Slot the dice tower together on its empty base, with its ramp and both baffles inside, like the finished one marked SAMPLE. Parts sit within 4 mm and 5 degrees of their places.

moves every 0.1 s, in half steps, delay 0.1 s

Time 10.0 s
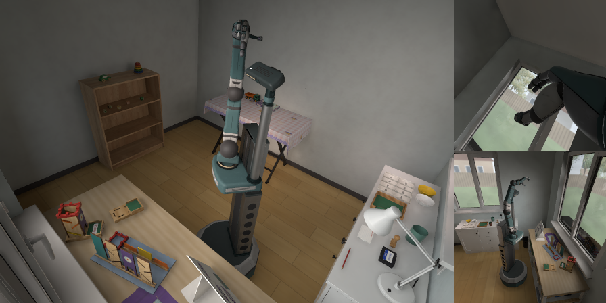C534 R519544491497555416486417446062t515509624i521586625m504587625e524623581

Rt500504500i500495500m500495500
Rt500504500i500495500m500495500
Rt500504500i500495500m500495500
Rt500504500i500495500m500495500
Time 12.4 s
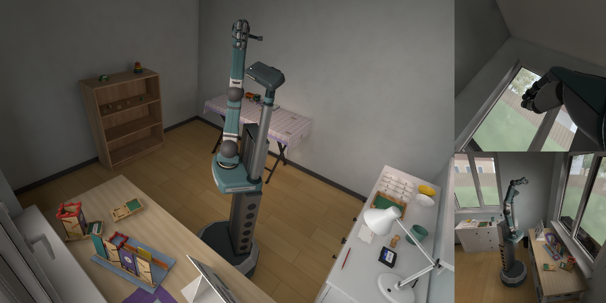C534 R518545490496556417485418445000t515538625i521551626m504551626e524623580

R433546436514520497500t500503499i500497499m500499499
R417558428515524494500t501506498i500495498m500498499
R404564429517526493500t501503498i500496498m500499499
R397568436517526493500t501504499
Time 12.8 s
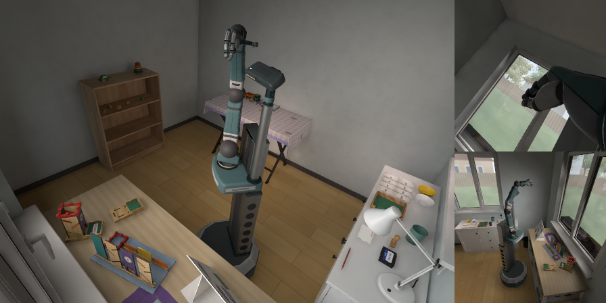C534 R504555477487564424474424441000t515541624i521550626m504550625e525622575

R391570445517526493500
R388572452516526491500
R385572460516524491500m500499500
R383574467514524492500
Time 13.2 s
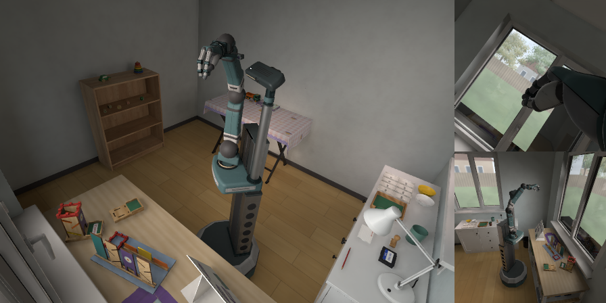C534 R485568467480572434461432438000t515541624i521551625m504550625e525622570

R383578472513524490500
R382580481513524490500
R383580489513522490500
R382582496511522491500
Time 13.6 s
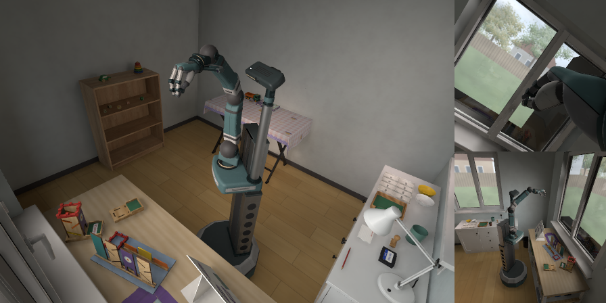C534 R459586460475581446445442440000t515541624i521551625m504550625e521622562

R384582501511522489500
R385584508511522489500
R387588513511520489500
R389588519509520490500
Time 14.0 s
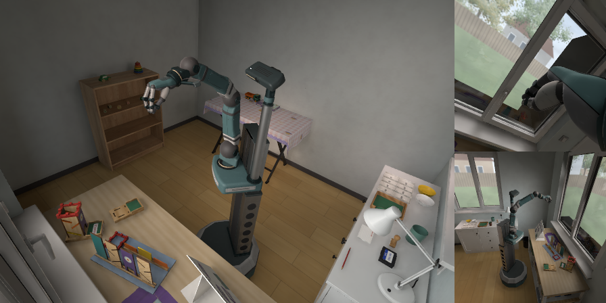C534 R438602460474586455433451444000t515541624i521551625m504550625e516622557

R391590524509520490500t500503499i500497500
R393590530509520490500
R397594533508518488500
R401594538508518488500i499497499
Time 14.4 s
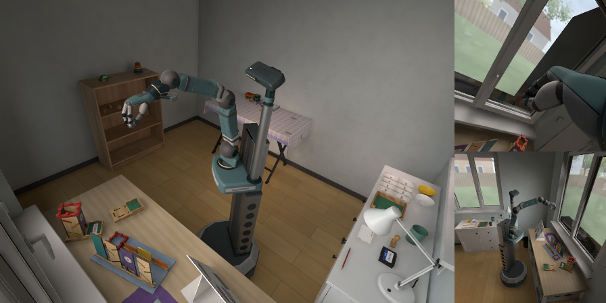C534 R416621464476590465423460451000t515541624i522551626m504550625e510623553

R403598543506518489500
R407598546506518489500
R411600551506518489500
R416600553506516489500
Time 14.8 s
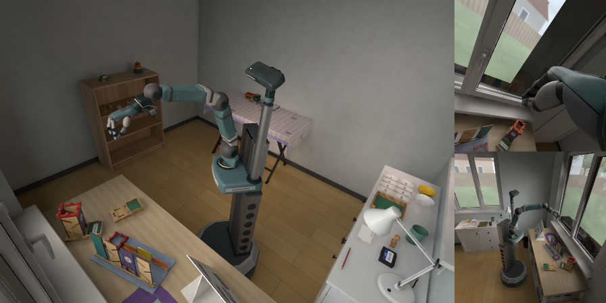C534 R395644473480594473413471461000t515541624i521551626m504550625e499626549

R419602556506516489500
R423604559504516490500
R428606561504516490500
R433608564504516490500
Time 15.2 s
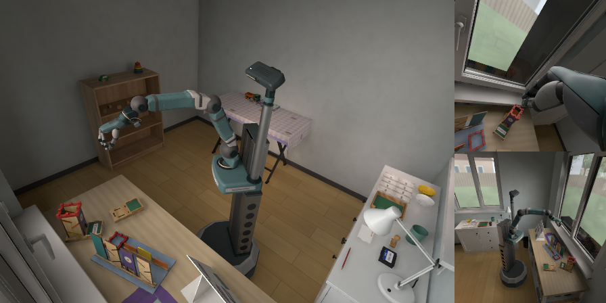C534 R379665484485597479407479471000t515541624i521551626m504550625e489630548

R437608564504516490500
R441610567504516488500
R446612569504516488500
R453612571504514488500
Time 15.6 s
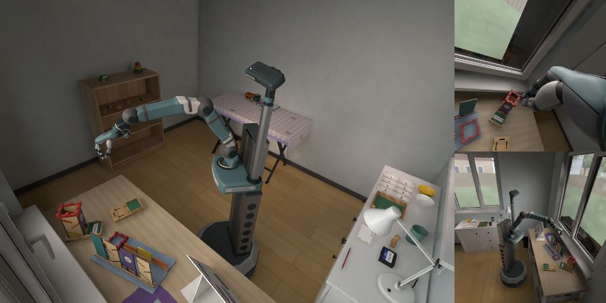C534 R366688497492598483403489481000t515541624i521551626m504550625e479635548

R457614571503514490500
R462616571503514490500
R466618572502514488500
R473618571502514488500
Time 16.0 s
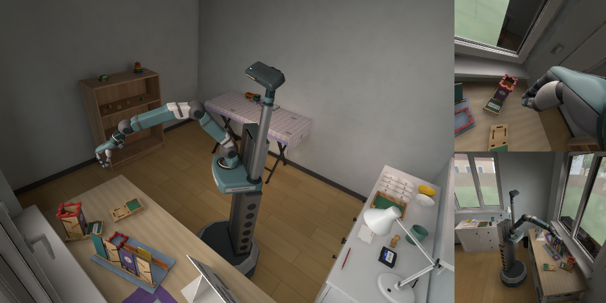C534 R358712511498599485400497491000t515541624i521551626m504550625e469642549

R479620571502512488500
R485622571503512490500
R489622569503512490500
R495624569500512489500
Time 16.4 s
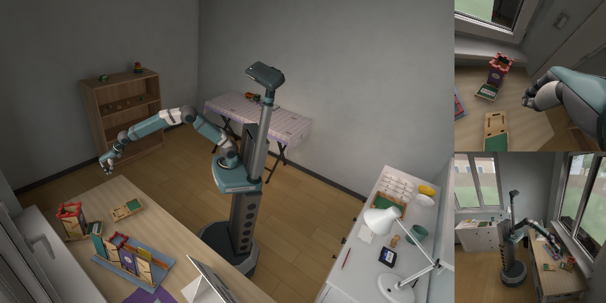C534 R354737525505599486400505500000t515541624i521551626m504550625e459651552

R501624566500514489500
R507624566500512489500
R512624562501510491500
R518626562501510491500
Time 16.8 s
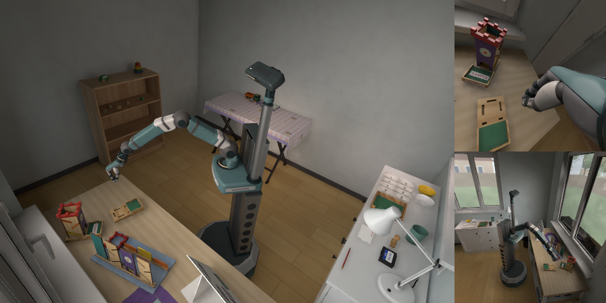C534 R355763538512598486401513509000t515541624i521551626m504550625e450661556

R524626559500512489500
R528622553500510489500
R529616546499510492500
R526604533500506494500
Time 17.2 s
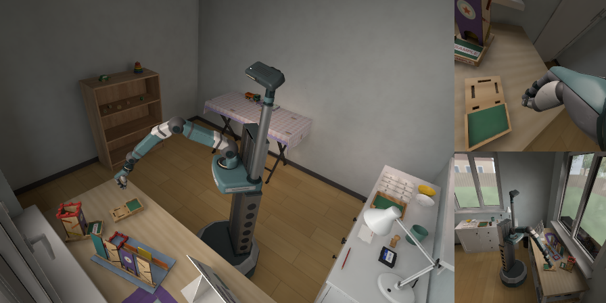C534 R360789550518597485403520516000t515541624i521551626m504550625e443674560

R518590519
R511572506
R508558499
R503538497
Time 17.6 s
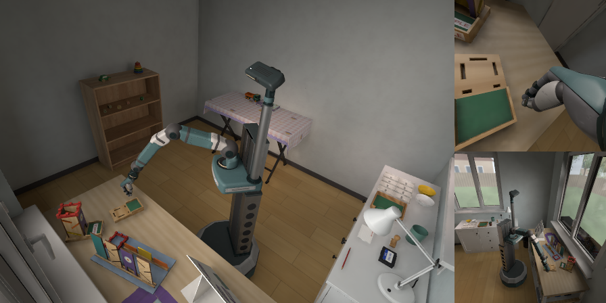C534 R364806553520597485404523518000t515541624i521551626m504550625e440684561

hold
R500502500
hold
hold
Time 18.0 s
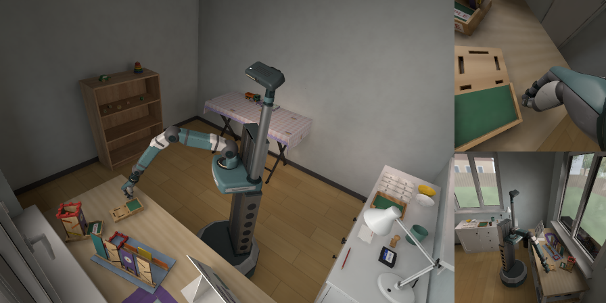C534 R364810552520597485404522518000t515541624i521551626m504550625e439686561

R503506501
R508516499500498500500
R523518493500496500500
R536510483500496500500
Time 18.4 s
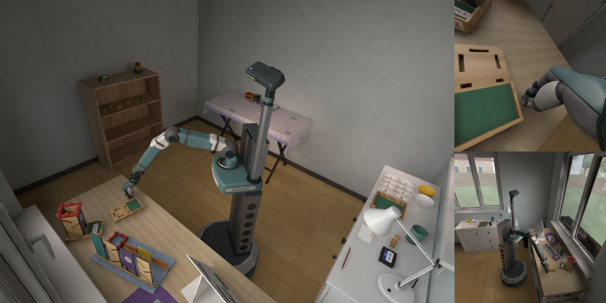C534 R365811552520597485404522518000t515541624i521551626m504550625e439687561

R548502474501494502500
R555500469500494500500t501503499
R552500464500492500500
R552500462500492500500
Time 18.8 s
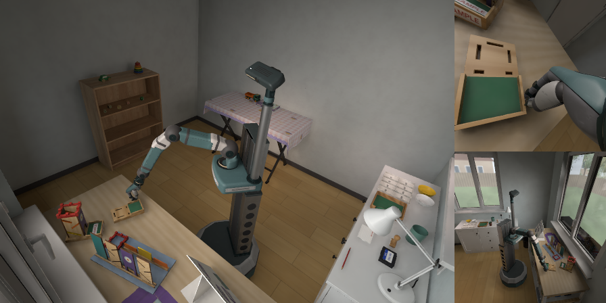C534 R375813547520597486403522514000t514541624i521551626m504550625e441681557

R548500459500490500500
R547500455499490498500t501505498i499495498
R541500453499490498500
R540500449500490500500t501506498m500498499
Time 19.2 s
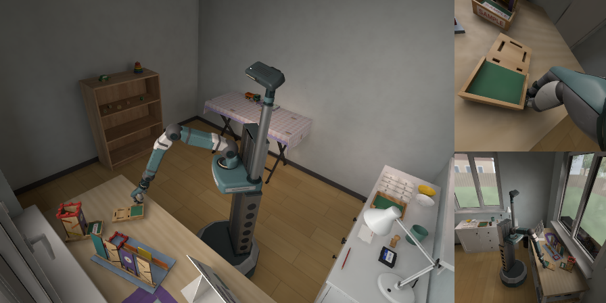C534 R385813539521597487403522507000t515541624i521551626m504550625e443677552

R536500445500488500500t501507498i500494498
R533500442500488500500t502508498
R527500444500488500500t502509497i500493497m500498499
R523500450500488500500i499493497
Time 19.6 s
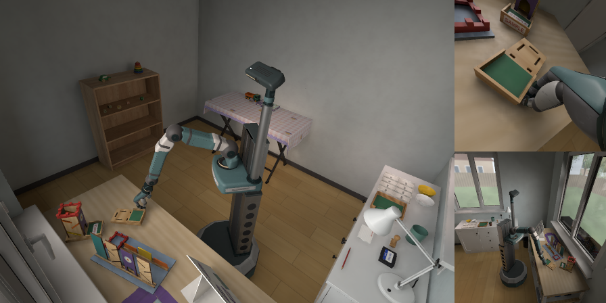C534 R391813530521597489402522500000t514542624i521551626m504549625e444676547

R516500465t501505498i499496498m500499499
Rt501502499i499497499m500499500
Rt501501499i500498499m500499500
R499500498m500499500
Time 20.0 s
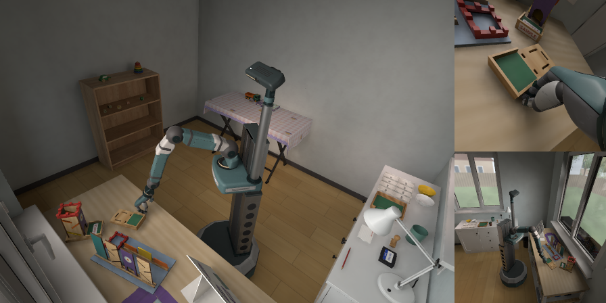C534 R395813523522597490402522495000t514541624i521551625m504549625e446675543

hold
R502490506
R504472516500502500500
R509446507500498500500t500501500i500501500m500502500
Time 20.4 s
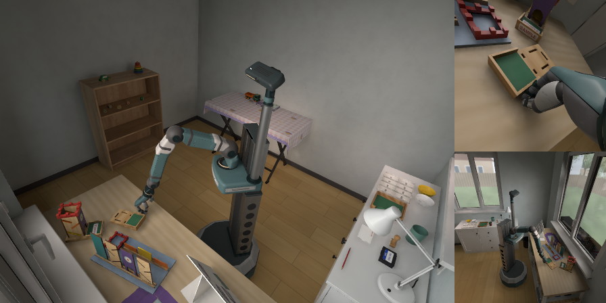C534 R395811523522597490402522495000t515541624i521551625m504549625e446675543

R514420481501492502500t500494501i500507501m500509501
R523416443502480506500t500488501i501516502m500517502
R531426410503470507500t500487500i500514500m500514500
R537442388503462507500t501491500m500509499
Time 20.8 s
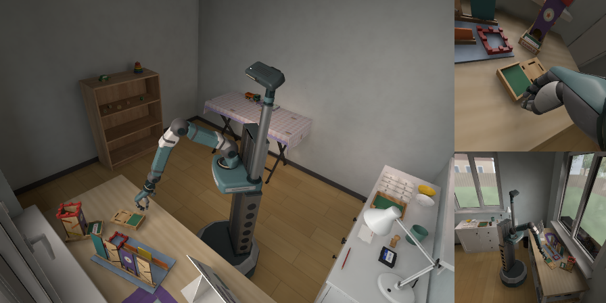C534 R399795514519598494403518483017t514531624i522563627m504563626e455660540

R540450380503460507500
R543454377503460507500
R547458375503460507500
R549462375505460507500
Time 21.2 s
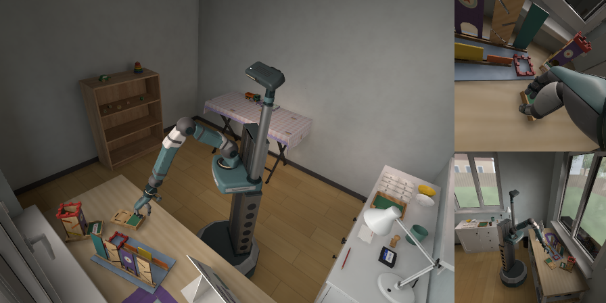C534 R408785490514599501411513457024t515527624i521566625m504566625e464654529

R551464374505460507500
R551464374503460507500
R553464375503462507500
R556464378503464507500
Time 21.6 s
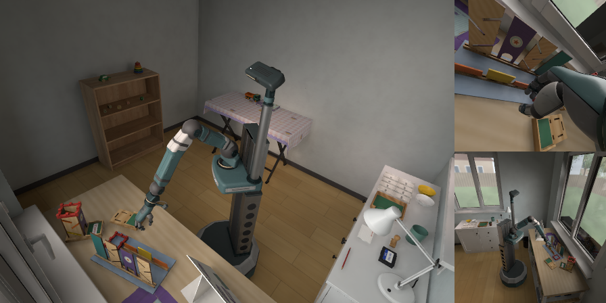C534 R418777466508599508426511433025t515527624i521567625m504566625e473653520

R556464378501464508500
R554462383501466508500
R552464393500470506500
R543468414500478504500
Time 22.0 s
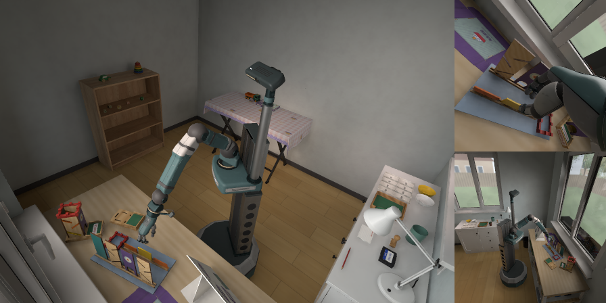C534 R428770442500599510444509417025t515527624i521567625m504566625e480653512

R533476437498484505500
R520484464
R509494485498496501500
R503498497
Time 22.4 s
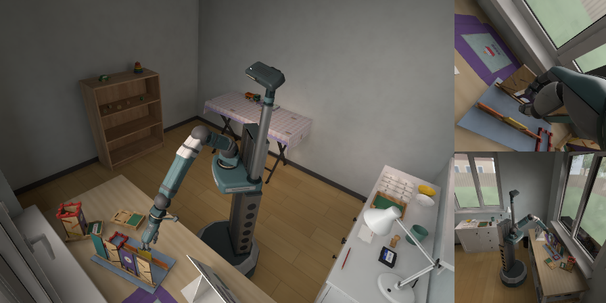C534 R432766434497600509451507413025t515527624i521567625m504566625e483653510

hold
hold
B500500497
B502500488
B504500476
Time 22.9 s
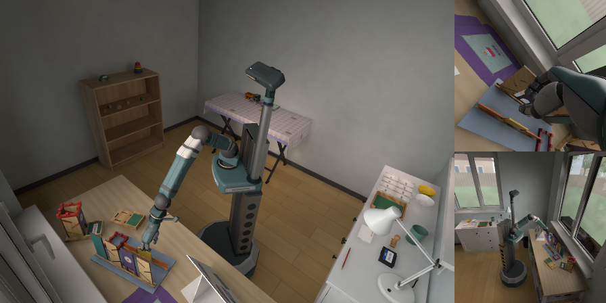C534 R432766434497600509450507414025t515527624i521567625m504566625e482653510

R496500501 B506500463
B507500452
R499500503 B508500442
R499500503 B509499434
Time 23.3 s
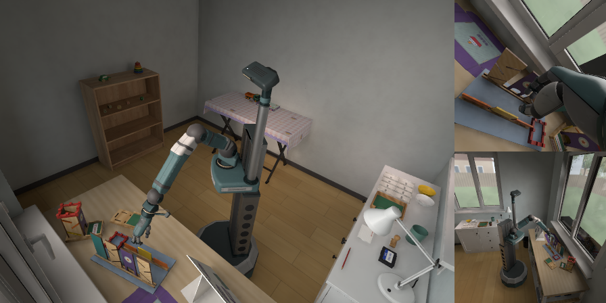C534 R415766446498600510441507420025t515527624i521567625m504566625e473653517

B511499427
B512499422
R498500501 B512499420
R499500503500500500500 B512499419
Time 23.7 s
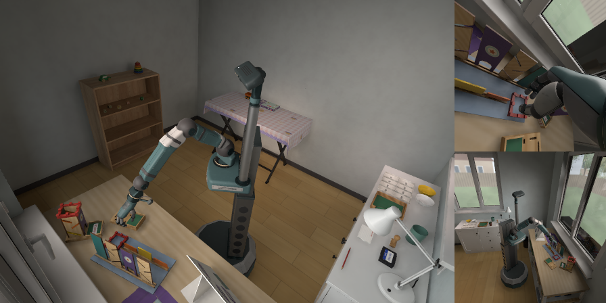C534 R391766470500600510427507432025t515527624i521567625m504566625e462653528

B512499419
B512499421
B511499427
B510499434
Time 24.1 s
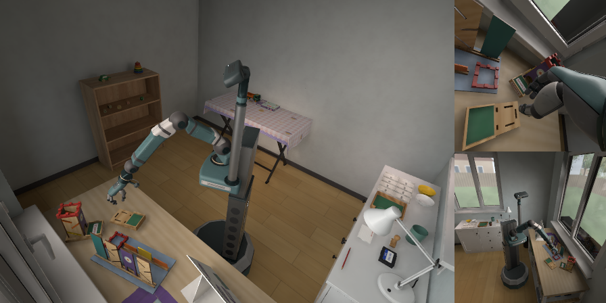C534 R365766511503600510412507453025t515527624i521567625m504566625e448654550

R502498499 B509499441
B507499450
R500500500 B506500461
R501500497 B504500473
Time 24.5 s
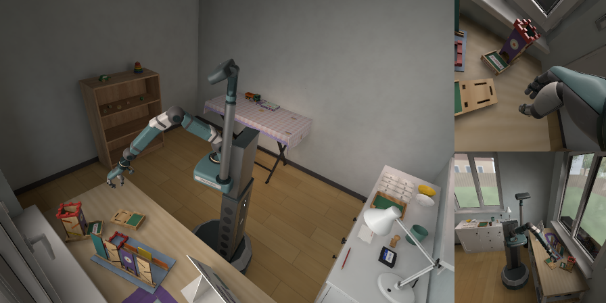C534 R355766539504600509405507468025t515527624i521567625m504566625e443653563

B502500486
R501500497 B498500494
B489500496
B476500491
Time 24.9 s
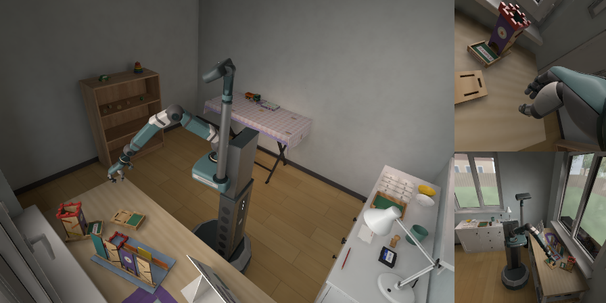C534 R353766545504600509404507472025t515527624i521567625m504566625e443654565

B462500486
B452501480
B443501477
R501498502 B437501475
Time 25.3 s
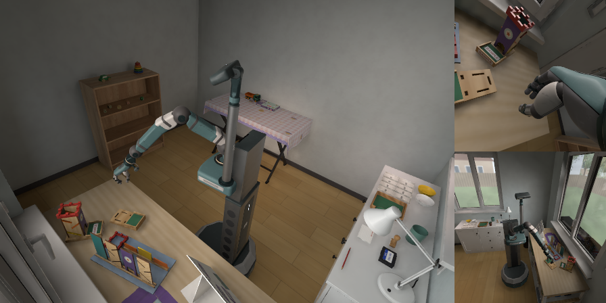C534 R365766543505600508403507475025t515527624i521567625m504566625e454654560

B433501475
B432502473
R499500503 B434502474
B439501477
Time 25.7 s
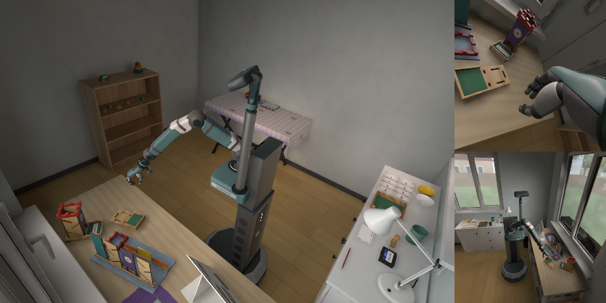C534 R389766540505600508402507483025t515527624i521567625m504566625e482653548

B446501481
B455501483
R500502500 B466501487
B479500493
